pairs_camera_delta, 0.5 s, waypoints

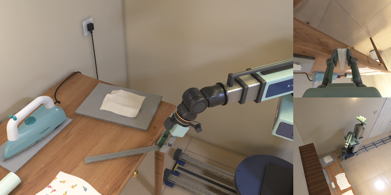R 62 184 987, -46 76 46, 24 61 -76, 25. Base. Camera 778, 0 -78 -63

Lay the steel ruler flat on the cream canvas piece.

position x=-3 y=-45 z=-23 rotation rx=+0.0 ry=-0.1 rz=+0.1 grip=-16 | base forward=+0 left=+0 turn_left=+0.0
